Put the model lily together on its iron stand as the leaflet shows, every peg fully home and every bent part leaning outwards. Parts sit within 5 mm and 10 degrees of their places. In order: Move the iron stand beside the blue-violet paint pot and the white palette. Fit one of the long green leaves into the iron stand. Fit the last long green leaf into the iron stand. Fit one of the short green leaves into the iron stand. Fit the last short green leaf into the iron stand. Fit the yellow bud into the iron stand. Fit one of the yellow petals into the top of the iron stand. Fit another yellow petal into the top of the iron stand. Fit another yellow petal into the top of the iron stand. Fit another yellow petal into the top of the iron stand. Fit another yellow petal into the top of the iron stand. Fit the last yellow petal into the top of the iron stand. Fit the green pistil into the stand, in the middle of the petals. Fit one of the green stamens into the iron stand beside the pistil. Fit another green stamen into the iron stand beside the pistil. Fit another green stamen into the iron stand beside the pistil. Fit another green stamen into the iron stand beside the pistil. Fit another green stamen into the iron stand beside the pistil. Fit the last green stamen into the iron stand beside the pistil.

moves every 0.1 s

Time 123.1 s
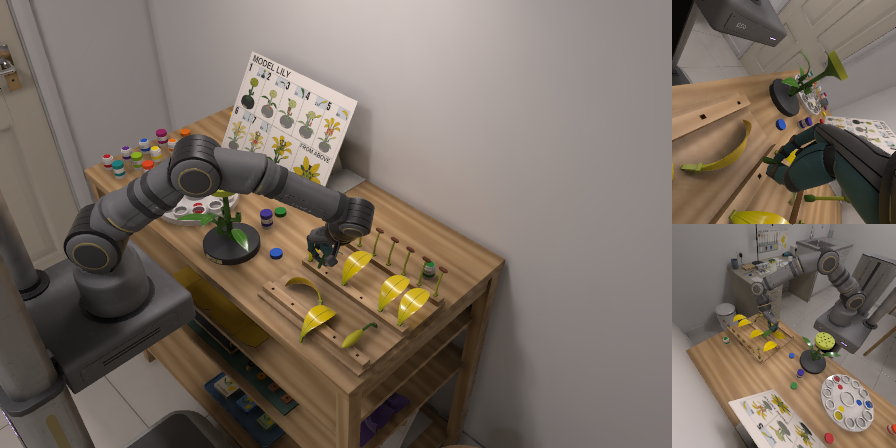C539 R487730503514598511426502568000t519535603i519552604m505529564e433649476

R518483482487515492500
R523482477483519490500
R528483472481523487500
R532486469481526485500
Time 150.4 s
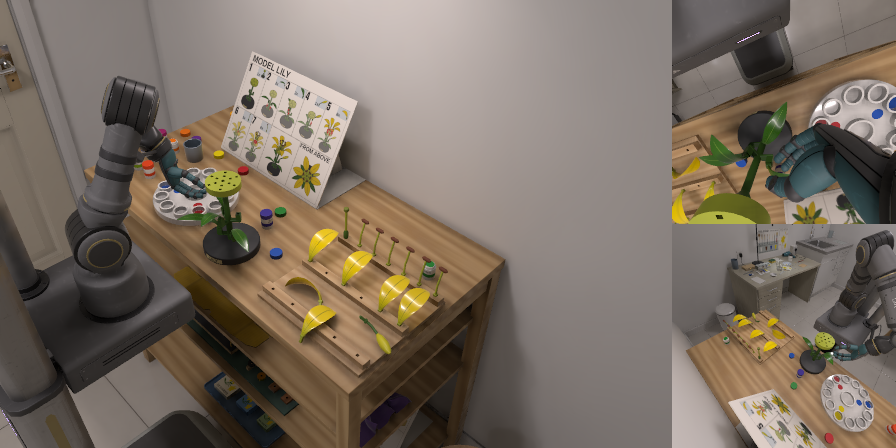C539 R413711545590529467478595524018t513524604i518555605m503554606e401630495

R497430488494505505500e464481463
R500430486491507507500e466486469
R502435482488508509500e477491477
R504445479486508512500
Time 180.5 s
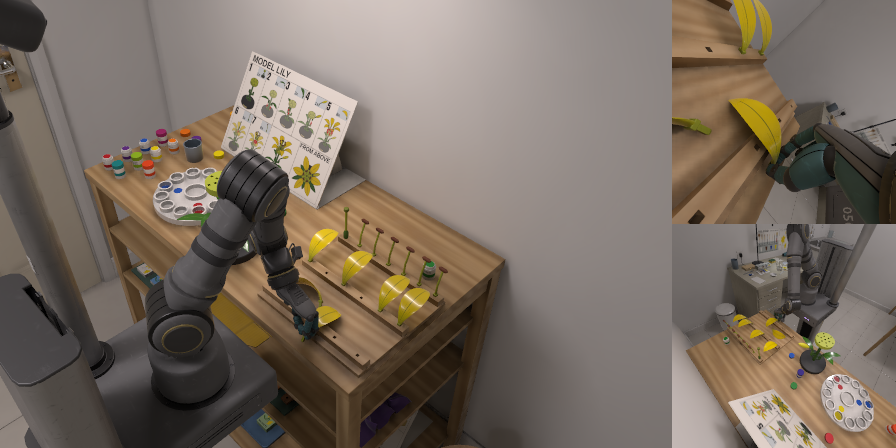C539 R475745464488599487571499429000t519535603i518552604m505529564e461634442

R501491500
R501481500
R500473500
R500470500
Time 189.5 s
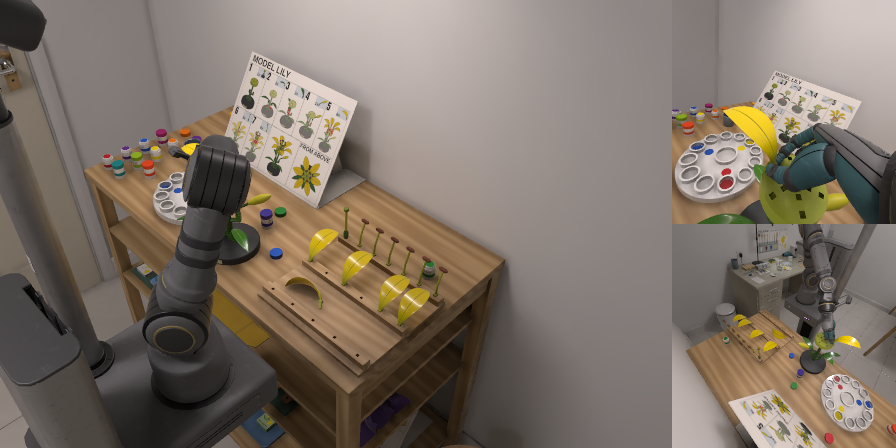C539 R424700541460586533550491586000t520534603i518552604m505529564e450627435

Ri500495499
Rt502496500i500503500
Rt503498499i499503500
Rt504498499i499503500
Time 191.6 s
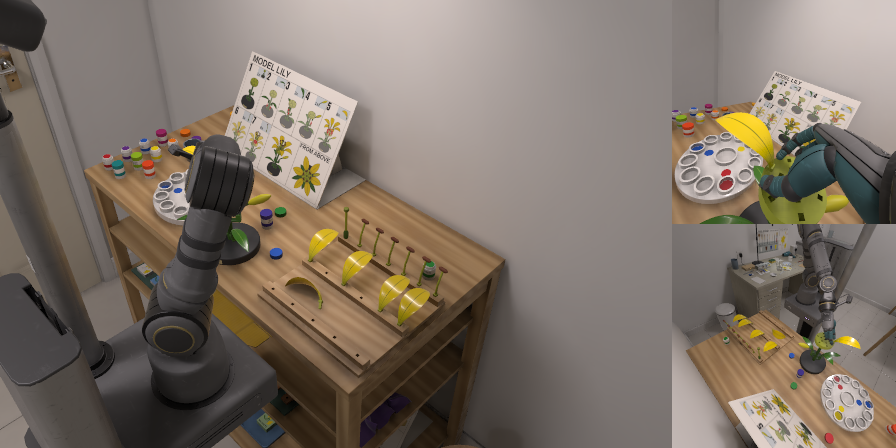C539 R424699542460586532550491586012t518520605i518560605m505529564e451627435

Rt500497501
R499499502t501497501
Rt499499500
Rt498500500
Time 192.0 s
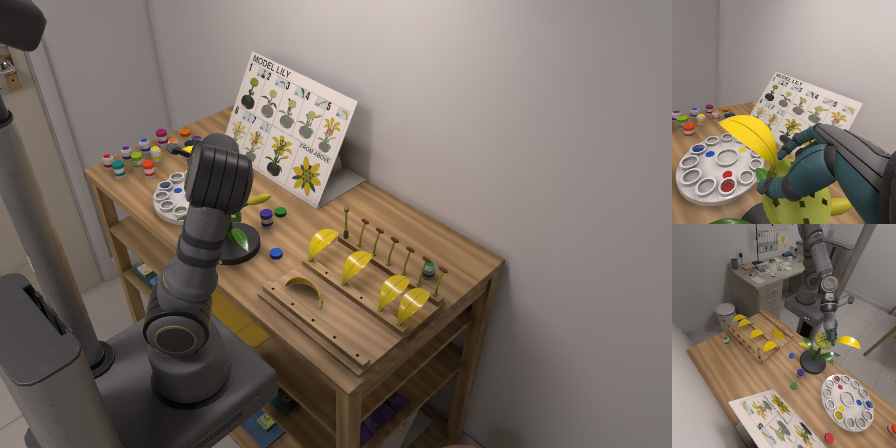C539 R423699542460586532550491586015t517517606i518560605m505529564e450627436

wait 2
Rt499506500i501497501
Rt500510499i501494499
Rt501510499i501494499
Rt501509499i500494499
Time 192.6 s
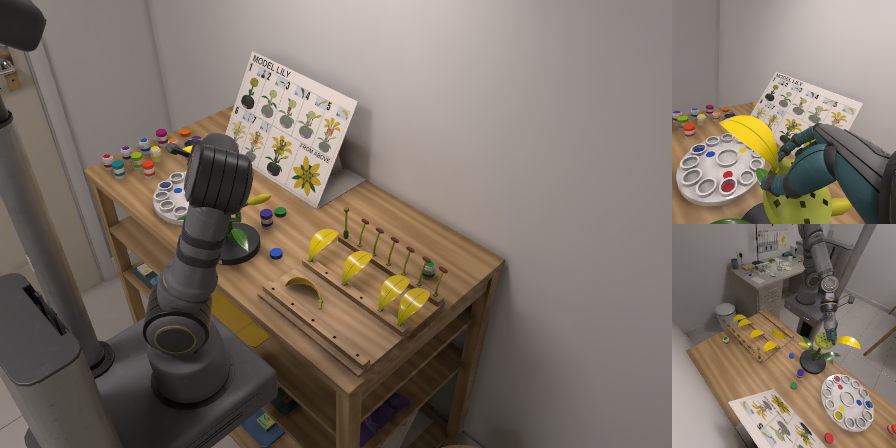C539 R423699542460586533550491586006t517524605i519555605m505529564e450627436

Rt501509498i500494498
Rt501509498i500494498
Rt501509498i500494498
Rt501509498
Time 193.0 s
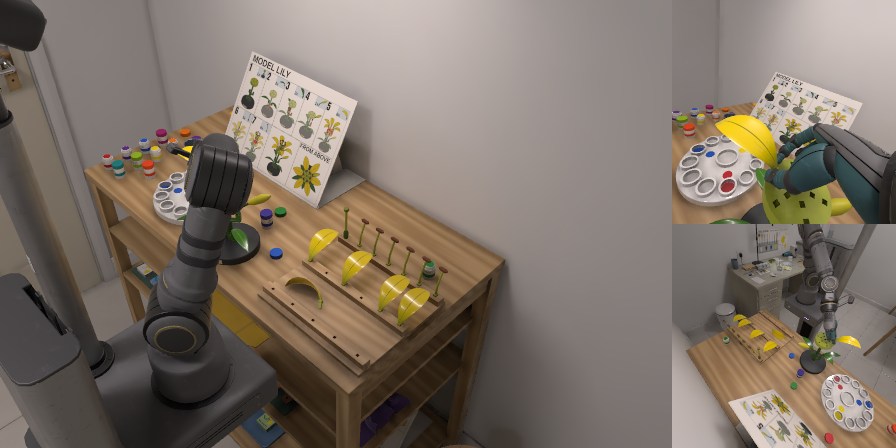C539 R423699542460586533550491586000t517530605i519552604m505529564e450627436

Rt502509497i499494498
Rt502510497
hold
Rt501509497
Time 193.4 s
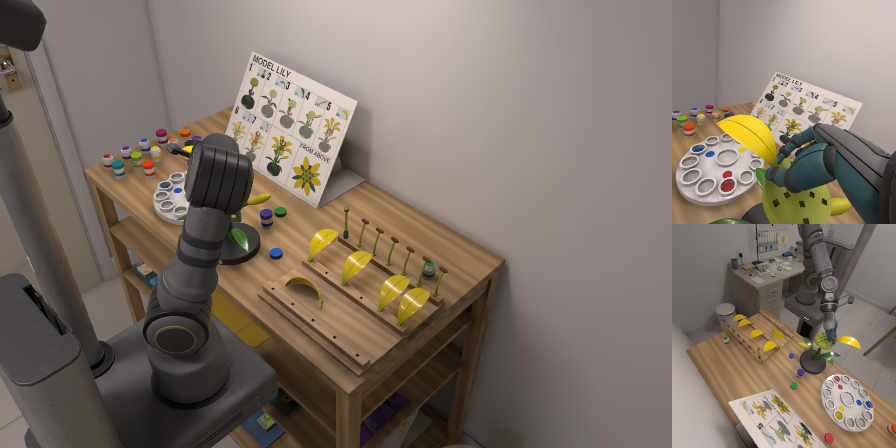C539 R423699542460586532550491586000t518532604i518552604m505529564e450627436

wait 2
Rt504496500i500503500
Rt505497499i499503500
Rt505497499
Rt502496500i499503500
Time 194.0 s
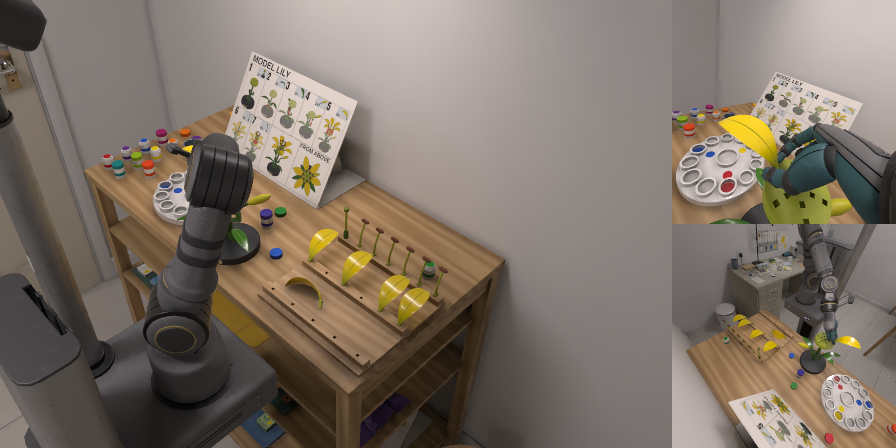C539 R423699543460586533550491586000t522529604i518555604m505529564e450627436

Rt498496501i500503500
Rt496497501i501502501
Ri501500501
Ri500499500
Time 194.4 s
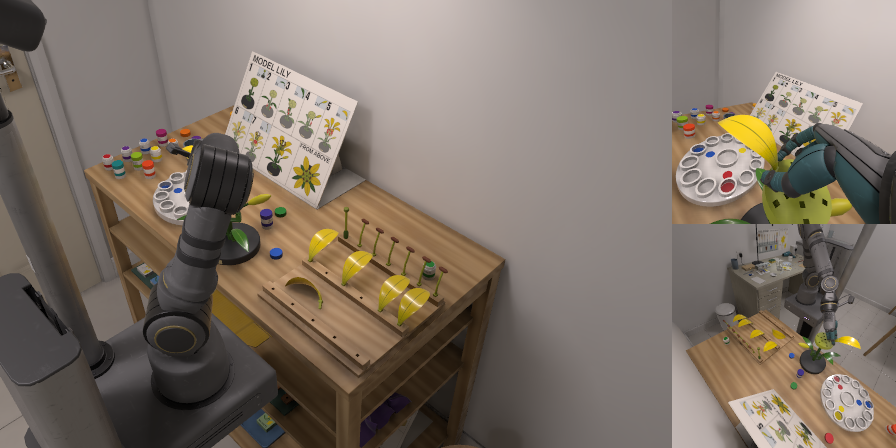C539 R423699543460586533550491586005t519525605i518557605m505529564e450627436

Rt499499500i500499501
hold
Rt499500500
Rt499500500
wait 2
R501498500497502503500
R501497501493504505500
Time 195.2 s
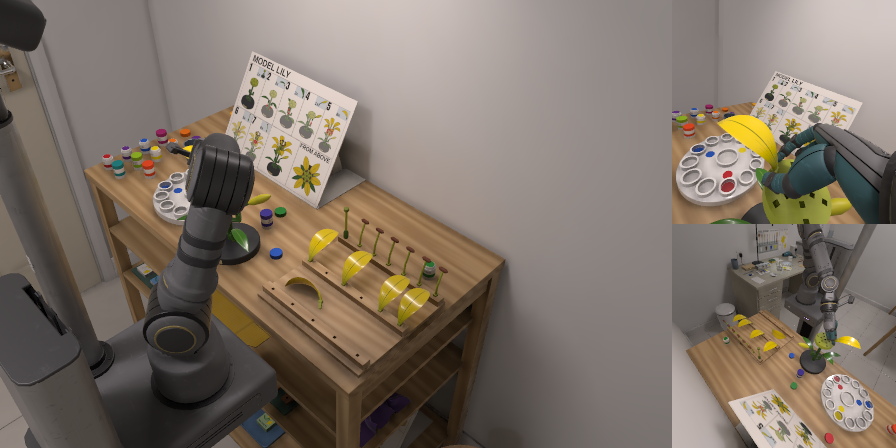C539 R423699543459586532551492586006t518525605i518557606m505529564e451628436

R501496501490506507500
R501497500488506507500
R500498499491505505500
hold
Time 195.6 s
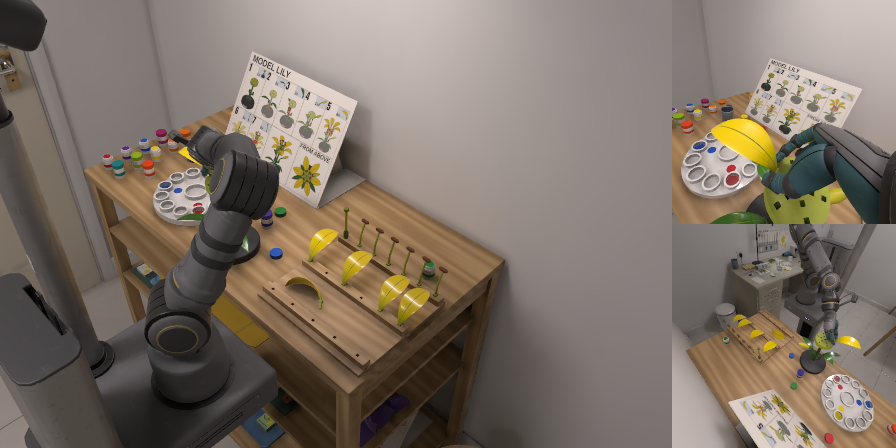C539 R423698543455586525556505583006t518525605i518557606m505529564e459632439

hold
R500499500499500501500
hold
hold
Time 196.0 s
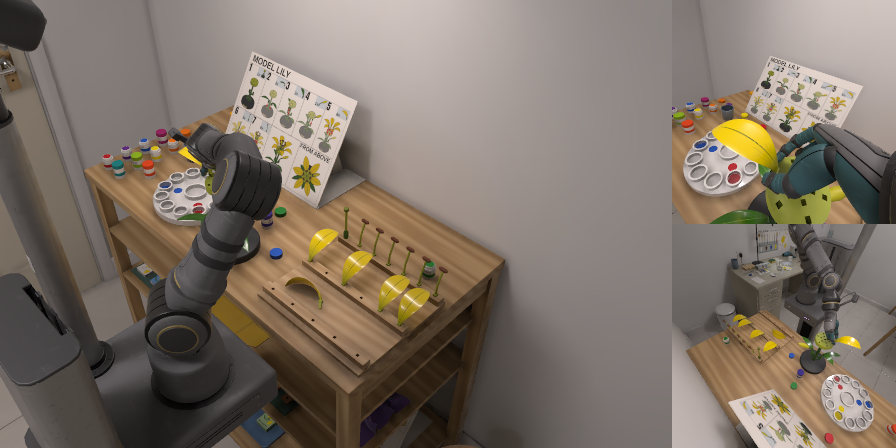C539 R423698543455586524556506582006t518525605i518557606m505529564e460632439

hold
Rt499504500i500497500
Rt500508499i500494499
Rt500508499
Rt501509498i500494499
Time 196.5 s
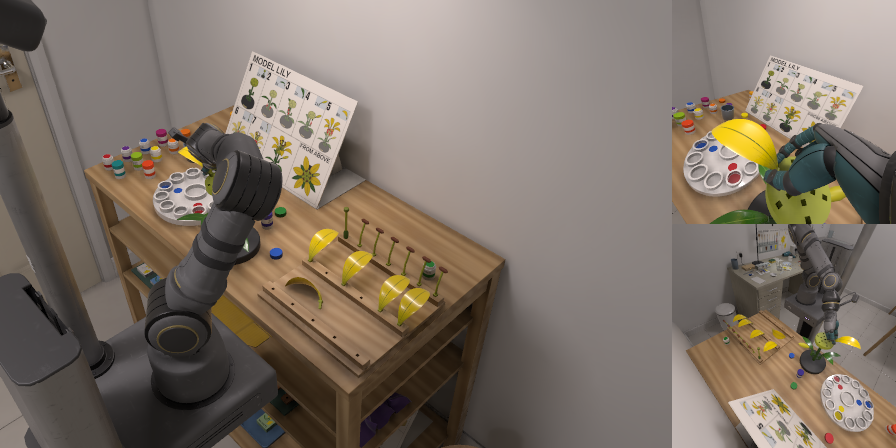C539 R423698543455586524556506582000t518529605i518554605m505529564e460632439

Rt501510497i500494498
Rt502509497
Rt502510497i500494498
hold
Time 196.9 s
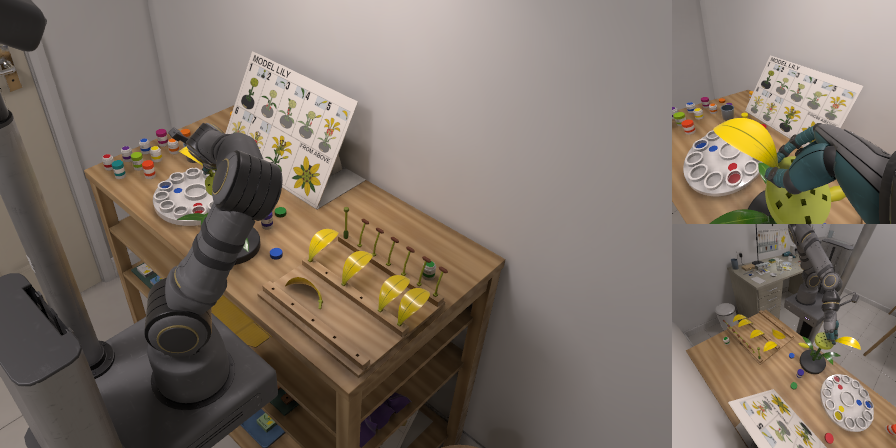C539 R423698543455586524556507582000t518531604i519554605m505529564e460632439

hold
R502500499504500503500
R503501498508499505500
R503502497508499505500
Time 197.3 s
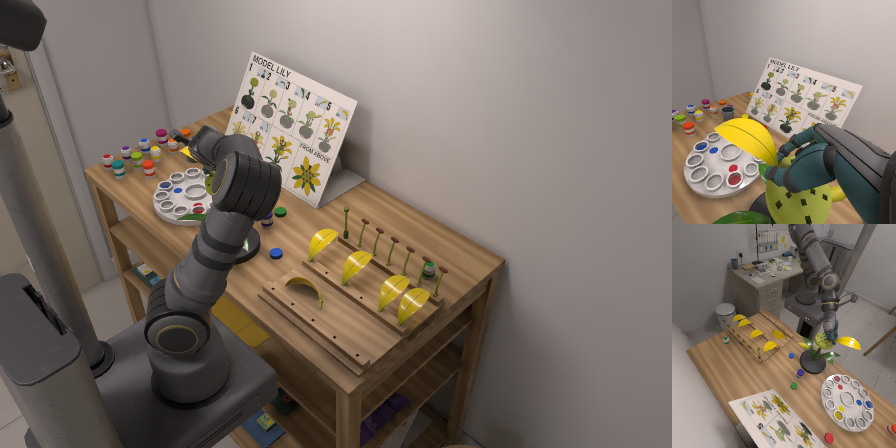C539 R423698542453584527556505583000t519532604i519555606m505529564e459632438

R502503497
R501504498
R501504499
hold
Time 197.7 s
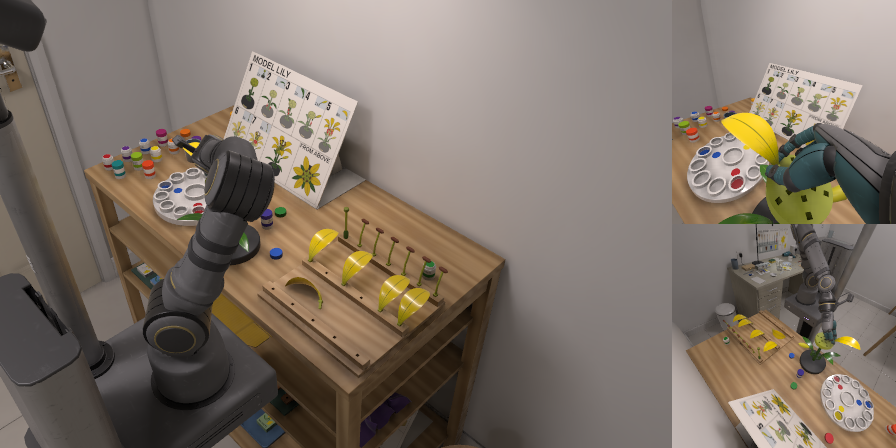C539 R423699542451581530555503583000t519534604i519554605m505529564e457631436

hold
hold
hold
R502500500503494501500
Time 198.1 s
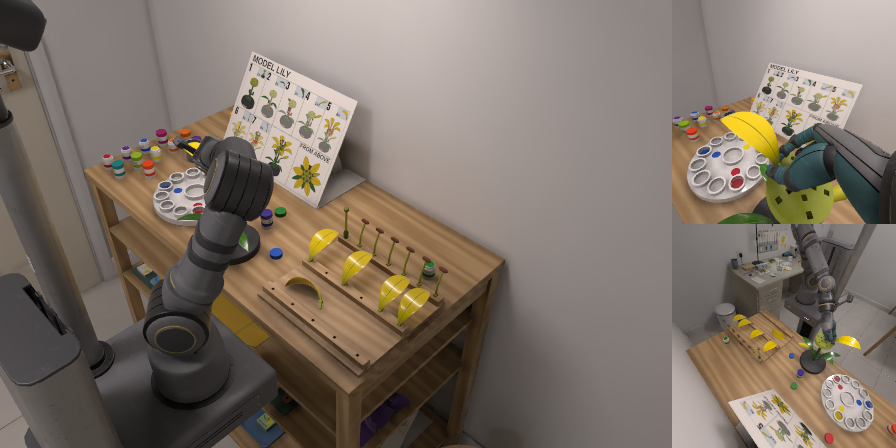C539 R423699542450581530555503583000t519534604i519554605m505529564e457630436

R502501499505489501500e512506498
R502502499505489501500
R502502499
R501502500
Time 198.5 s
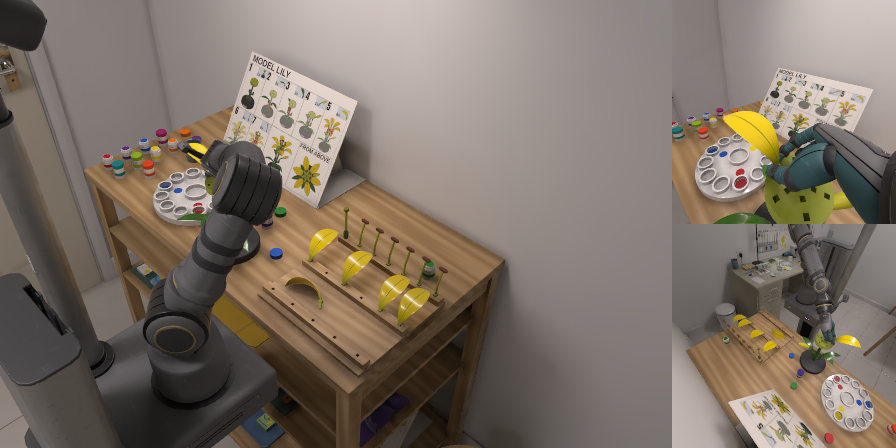C539 R423700542447580529547499588000t519535604i519554605m505529564e460632436

R501502500
hold
hold
hold
R501501499
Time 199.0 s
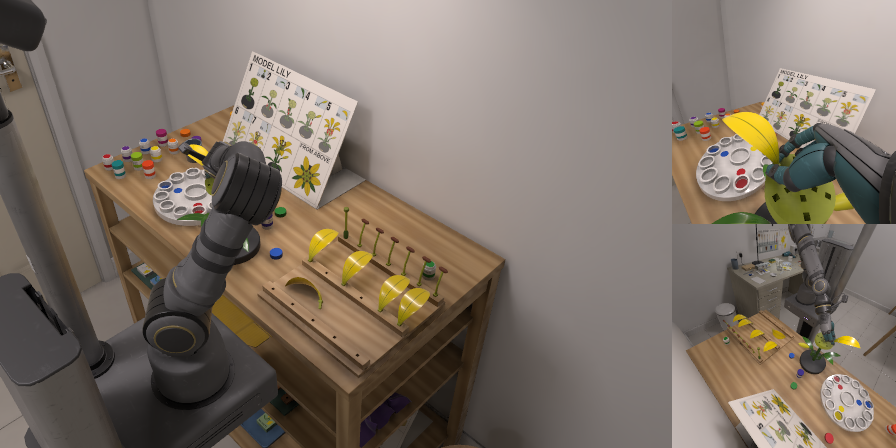C539 R423700542447580529546499589000t519535604i519554605m505529564e460632436

R501502499
hold
R501502500t502506498
Rt502505498
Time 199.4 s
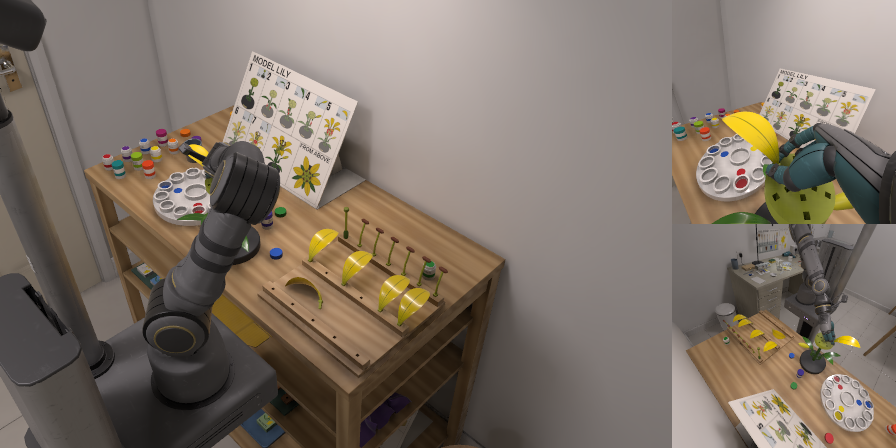C539 R423700542447579529546499589000t520535603i520554605m505529564e459631436

hold
Rt501506498i499496499
R501500500500500500500t500507498
Rt500508497
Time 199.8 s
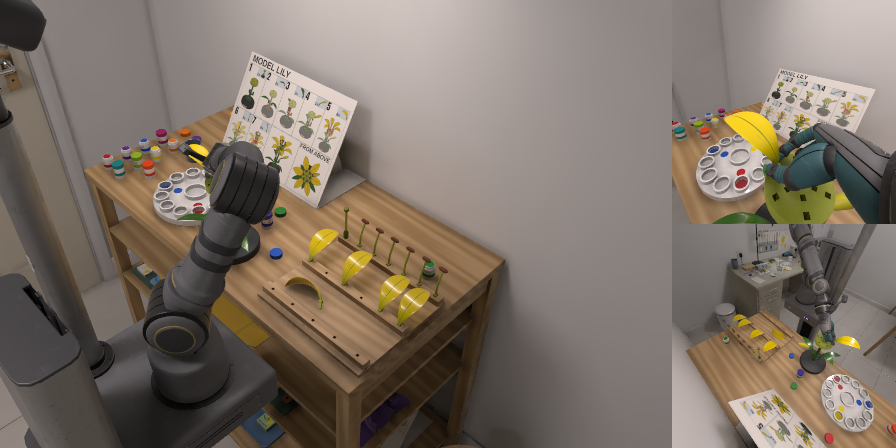C539 R423700542447579529546499589000t521535604i520554605m505529564e459631436

Rt499508497
hold
hold
Rt501507498i499495499
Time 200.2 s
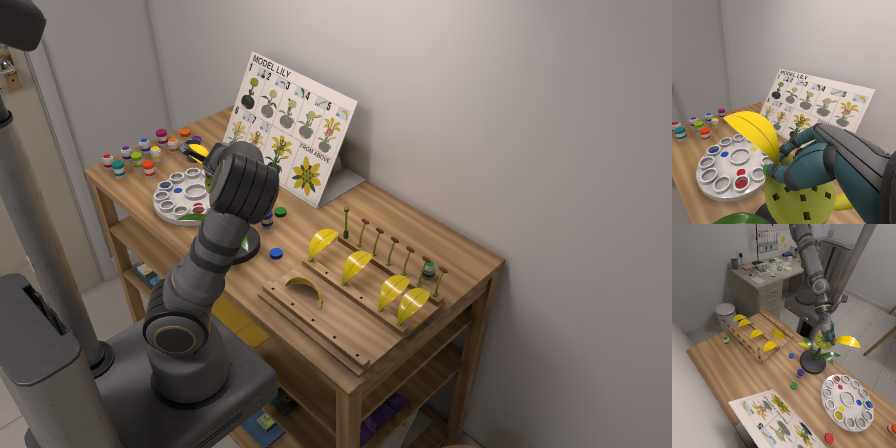C539 R423700542447579529546498589000t520536603i519554605m505529564e459631436

Rt502497501i500501500
Rt504494501i500503500
Rt505496500
Rt503497499i500503500
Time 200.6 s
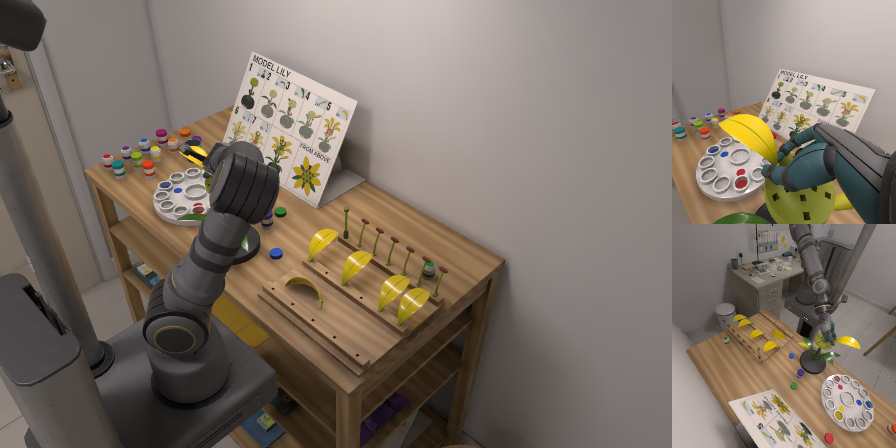C539 R423700542447579529546499589000t524531604i519556605m505529564e459631436

Rt499496500i500504500
Rt496494501
Rt496493501i500503501
Rt497493501i500499501
